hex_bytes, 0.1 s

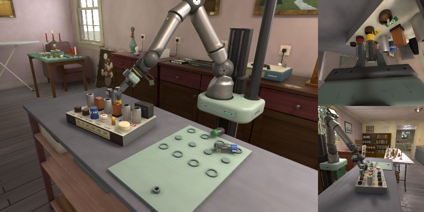R -191 321 973, -69 71 -14, 19 0 -98, 29. Base. Camera 460, 1 37 93, 100 -2 0

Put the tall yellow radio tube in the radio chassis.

82380081F800800800FFF800800800
